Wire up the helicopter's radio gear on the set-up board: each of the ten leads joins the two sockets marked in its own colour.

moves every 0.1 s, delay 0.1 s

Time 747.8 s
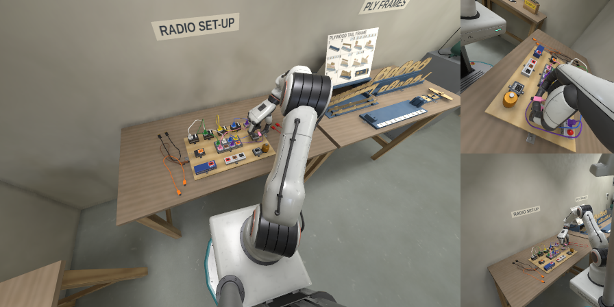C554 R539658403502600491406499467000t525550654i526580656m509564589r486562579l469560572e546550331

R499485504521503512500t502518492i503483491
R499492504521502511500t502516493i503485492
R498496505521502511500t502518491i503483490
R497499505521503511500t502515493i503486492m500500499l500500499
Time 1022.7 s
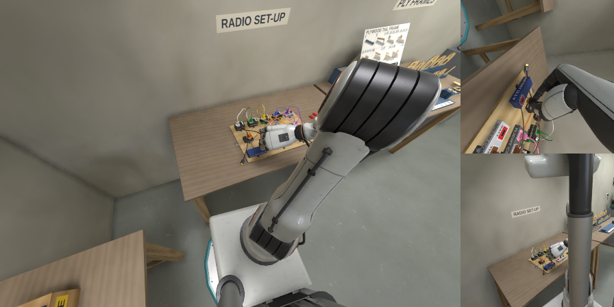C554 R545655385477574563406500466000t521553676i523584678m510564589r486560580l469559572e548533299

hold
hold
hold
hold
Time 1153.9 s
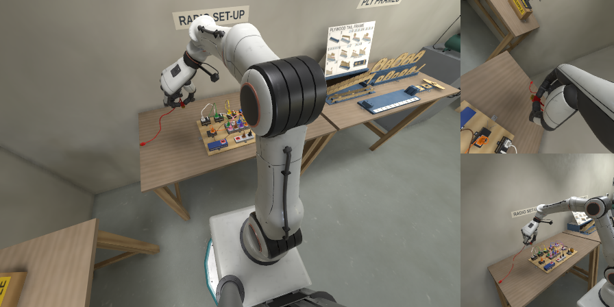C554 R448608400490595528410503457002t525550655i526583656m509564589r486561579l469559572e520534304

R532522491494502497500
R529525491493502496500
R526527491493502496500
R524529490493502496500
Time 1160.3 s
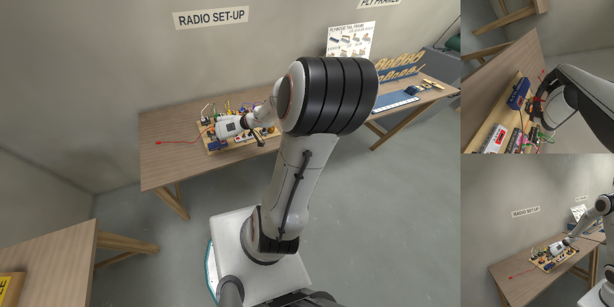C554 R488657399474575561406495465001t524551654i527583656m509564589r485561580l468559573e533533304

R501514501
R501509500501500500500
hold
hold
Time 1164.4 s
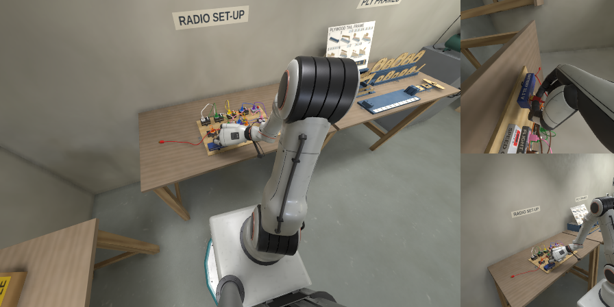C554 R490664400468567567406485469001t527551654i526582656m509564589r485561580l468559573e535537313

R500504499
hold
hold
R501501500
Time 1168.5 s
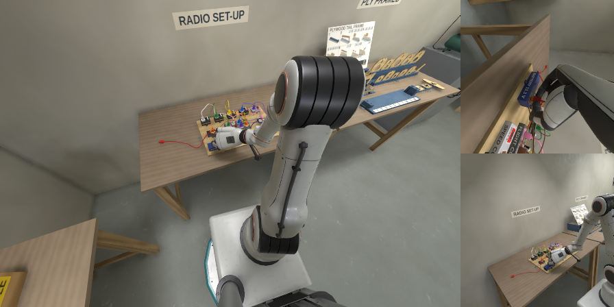C554 R489664400478561576405502470001t525551654i526582656m509564589r485561580l468559573e532534307

R500503499502502500500
R500503498502503500500
hold
hold
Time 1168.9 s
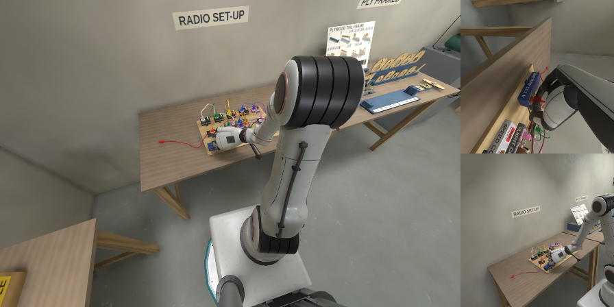C554 R489664400477561576405504469001t525551654i526582656m509564589r485561580l468559573e532534307

R501500499
R501497499
R500497500500500501500
R499498501499500503500
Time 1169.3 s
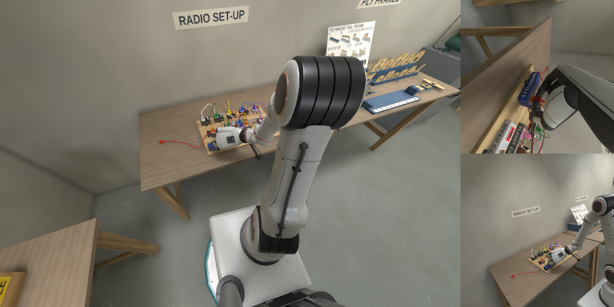C554 R489664400478561576405504469001t525551654i526582656m509564589r485561580l468559573e532534306

R499500501
R500502500
R500503499
R501503499
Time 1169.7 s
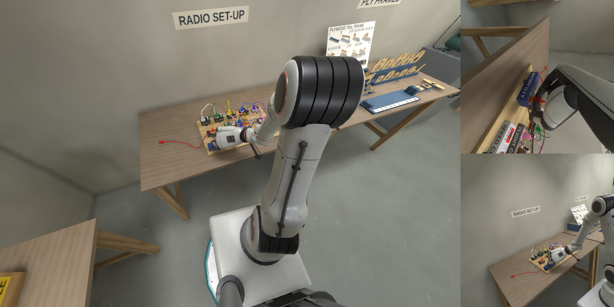C554 R488664400476561575405501469001t525551654i526582656m509564589r485561580l468559573e533535308

hold
Rt502521490i505477485
hold
hold
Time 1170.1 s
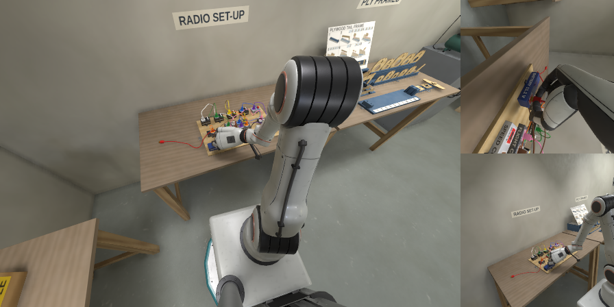C554 R489664400476561575405501469001t525551654i526583656m509564589r485561580l468559573e533535308

R501501499501503502500
R502501499501506503500
R502502499499505502500
R501502500498502501500
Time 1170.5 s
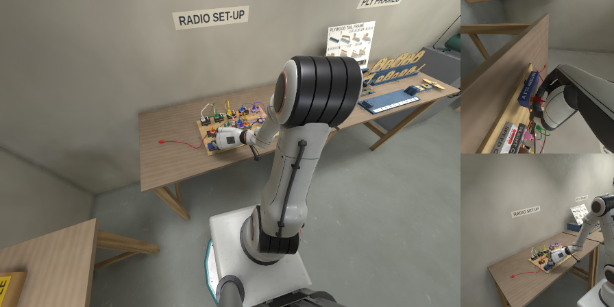C554 R489664400478560577404499473001t524551654i526583656m509564589r485561580l468559573e532535308

R501502499500498499500
R502502499503494499500
R503503499504491501500
R503503499502491503500
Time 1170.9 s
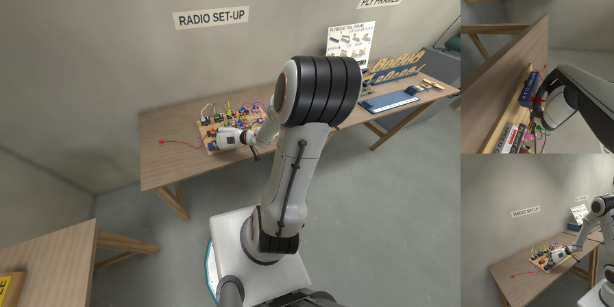C554 R489665400476560577405500470001t523551654i526583656m509564589r485561580l468559573e533535309

R503503500499496503500
R502503500497501503500
R501503500498505500500
R501504500499507497500
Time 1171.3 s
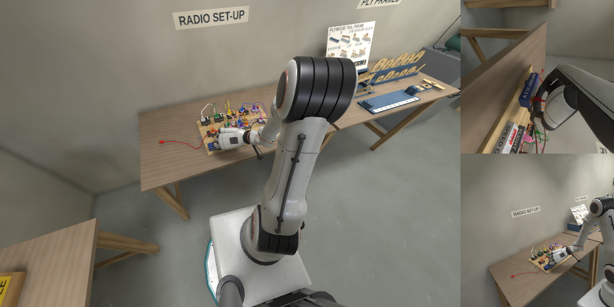C554 R489665400469558575406495465001t523551654i526583656m509564589r485561580l468559573e534536312

R501505500
R502505500501500499500
hold
hold
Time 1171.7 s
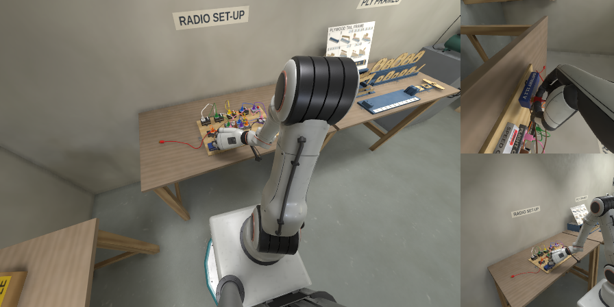C554 R489665400474559576405498469001t522552654i526583656m509564589r485561580l468559573e534536311

R502504500
hold
hold
R502503501498502501500t506520491
R502502501496503502500
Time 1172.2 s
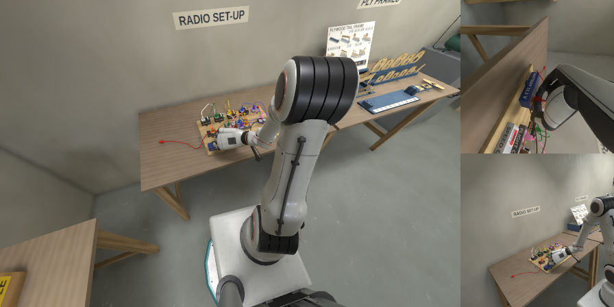C554 R489665400474559576405498469001t522552654i526583656m509564589r485561580l468559573e533536311

R503502502496498502500
R503502502496494502500
R503503502497500502500
R502503501498507501500
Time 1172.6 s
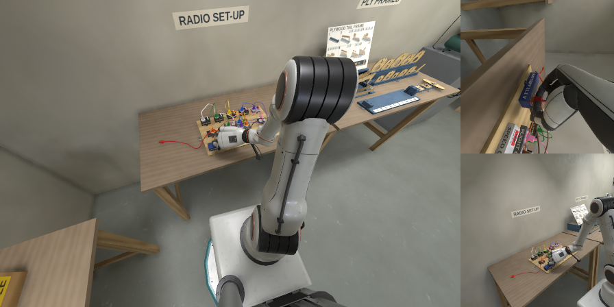C554 R489665400470563572406493467001t523551654i526583656m509564589r485561580l468559573e534536312

R502504500500502500500
R503505500502494500500
R503505501501497500500
R502506501499505499500
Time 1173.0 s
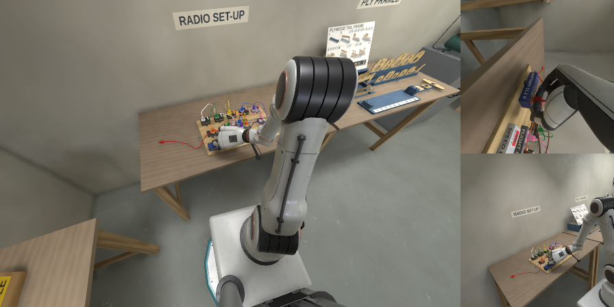C554 R489665401470562572406492467001t523551654i526583656m509564589r485561580l468559573e535537313

R502506500499503499500t504521489i504478488
R503507500500498500500
hold
R503506500500501500500
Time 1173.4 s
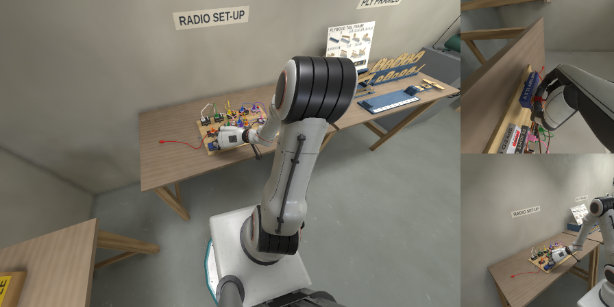C554 R489666401471563572405493468000t522553653i528584657m509564589r485561580l468559573e534537313

hold
hold
hold
R502505501499503501500
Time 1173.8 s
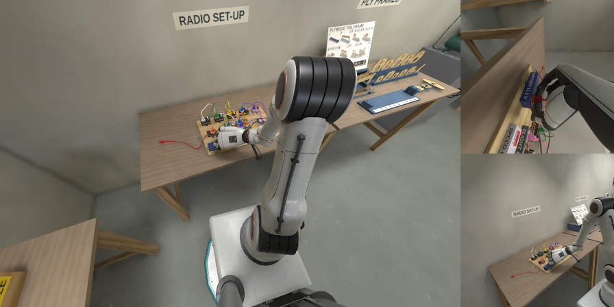C554 R489666401472563573405493469000t521553653i528584657m509564589r485561580l468559573e534537313

R503505501499504501500
R503505501498498501500
R504505501498493502500
R503506501500499502500
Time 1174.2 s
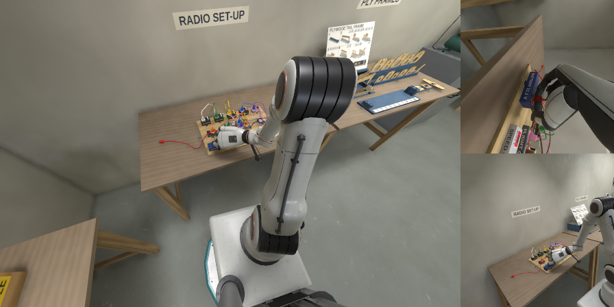C554 R489666401470564571405490469000t522553653i528584657m509564589r485561580l468559573e535537315

R502506500502506501500
R502506500501502500500
R503507501499495499500
R503507501499497500500
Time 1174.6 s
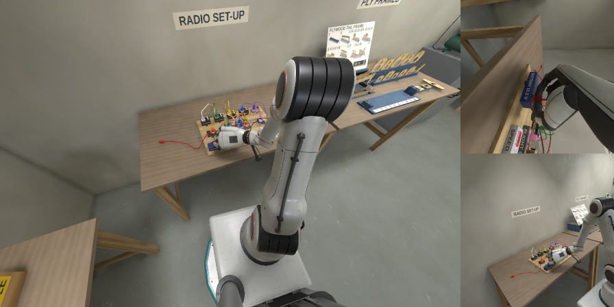C554 R489666401471563572405489471000t521553653i528584657m509564589r485561580l468559573e535537314

R502507501500503500500
R502507500
R503507500500500500500
R503507501500499500500
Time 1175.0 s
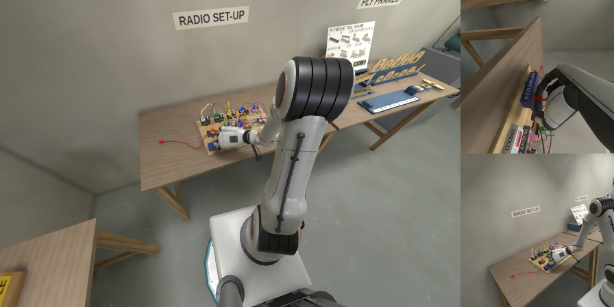C554 R489666401470563572405489470000t521553652i528584657m509564589r485561580l468559573e535537315

hold
hold
R502506501498503499500
R502506501496504499500
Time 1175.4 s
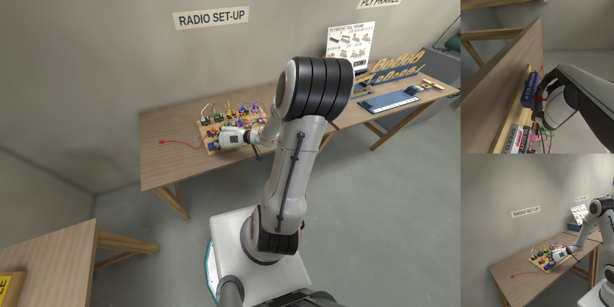C554 R489666401470563572405489470000t521553652i528585657m509564589r485561580l468559573e535538315

R502505502496498500500
R503505503498492501500
R503506501501499501500
R502506500504507501500
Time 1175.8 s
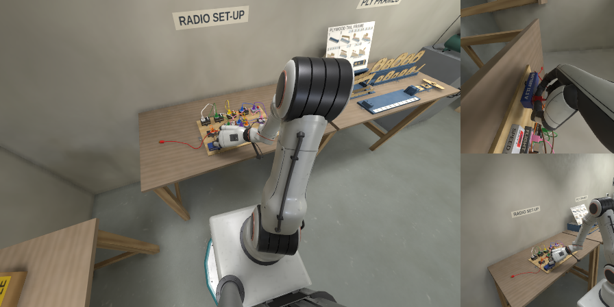C554 R489666401467566568406487467000t522553652i528585657m509564589r485561580l468559573e535538316

R502506501502501499500
R502506502498493497500
R502507502498498498500
R502507500501506501500
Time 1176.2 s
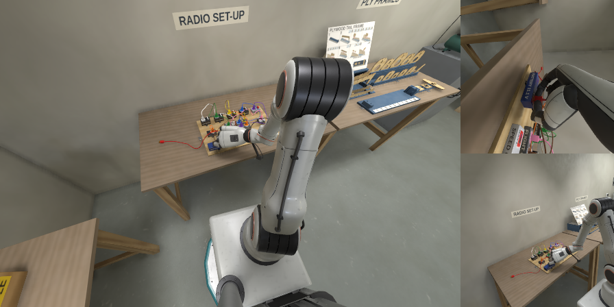C554 R489667401468566568406488467000t522553652i528585657m509564589r485561580l468559573e535538315

R502508500501504501500
R502508501500499499500
R502508501499498498500
hold
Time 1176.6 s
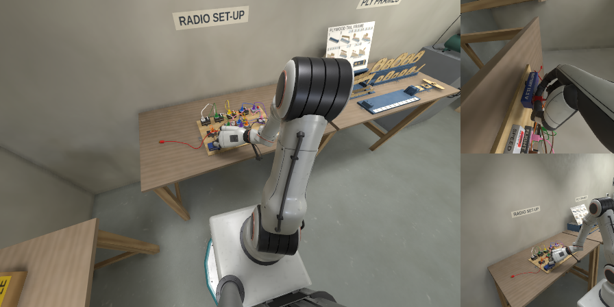C554 R489667401470565570405487470000t522553652i528585657m509564589r485561580l468559573e535538315

R502508501
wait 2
Rt503510496i501487494
Rt500500499i500499500
Rt500499500i500501500
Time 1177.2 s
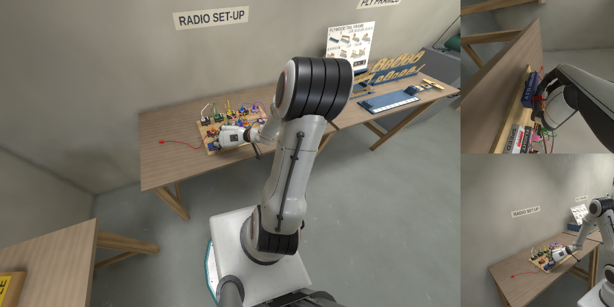C554 R489667401469566569405488470000t522553652i528585657m509564589r485561580l468559573e535538315

Rt500498501i500501501
Rt500498500i500501501
Rt500497500i500502501
R501506500t500496500i500503502
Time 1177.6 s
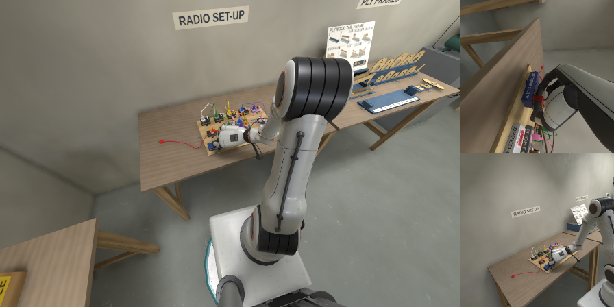C554 R489667401470566569405488470003t522551652i528587655m509564589r485561580l468559573e535538316

Ri501504503
R500503499
R499499498i501503504
R499494497500499498500i500503504
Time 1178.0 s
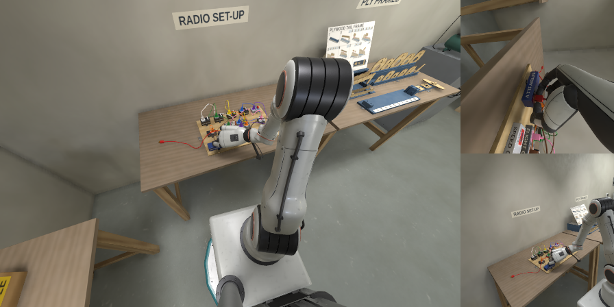C554 R490667401470566569405488470007t522548652i528589655m509564589r485561580l468559573e535538315

R500488496499499497500
R501482496499499496500t501499501i499499500m500499504r500499502l500499502
R501481496498498495500t502498501i498498498m500498509r500500505l500499504
R501482496498498495500i498498498m500497511r500498505l501498504
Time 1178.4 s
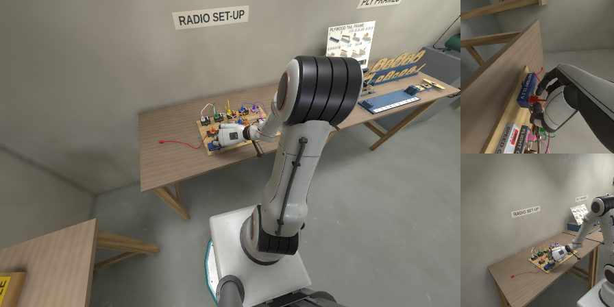C554 R490661399472568567405492468009t522547653i528591659m509563592r485560581l468558574e534534306

R501482496498499495500t501498501i498499498m499500509r500497509l502498508
R501482495497499495500t501499501m499501507
R501482495497498495500i499500500r500501505l501499506
R501486497r500500503
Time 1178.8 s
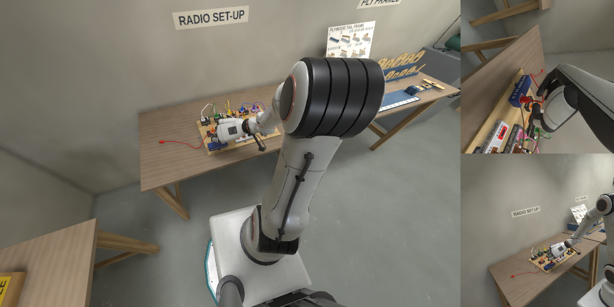C554 R490654397476573564406498466010t524545654i525589656m509562603r486558590l470556582e532531297

R501493499499500499500m500500501
Rm500500501r500499502
R500500500
hold
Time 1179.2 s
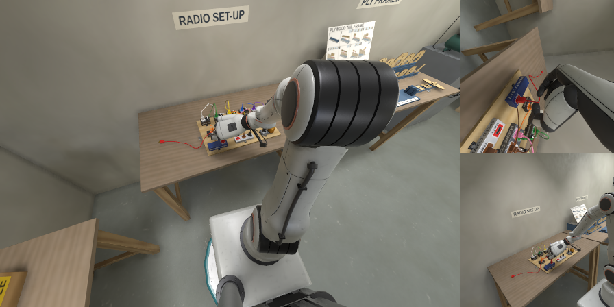C554 R490651397477574563406500466010t524545654i525590657m509562605r486558593l470555584e532531296

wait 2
Rt500495506i498506508
Rt500480518i496524519
Rt500458522i496545519
Rt499453514i498544510
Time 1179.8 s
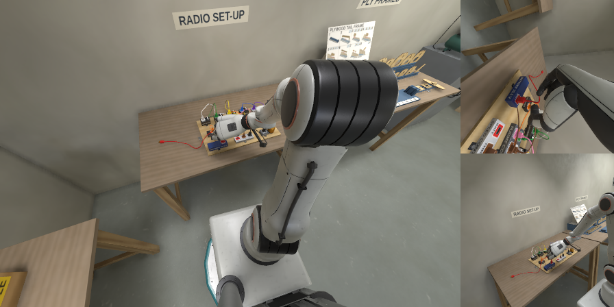C554 R490651397477574563406500466033t524531668i521608673m509562605r486557593l470555584e532531296

Rt498463502i501526501
Rt497482498i501513498
Rt498492498
hold
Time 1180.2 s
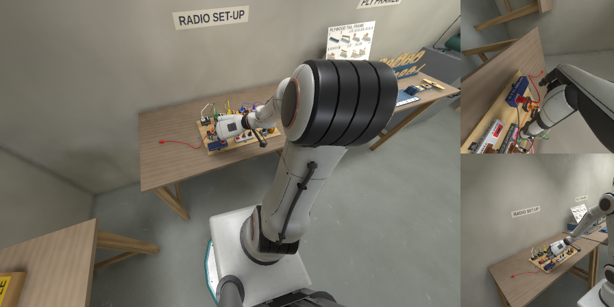C554 R490651397477574563406500466097t521486676i521646677m509562605r486557593l470555584e532531296

Rt500506501i500497501
Rt500512501i500492501
Rt500512501i500488501
Rt500512500i500488500
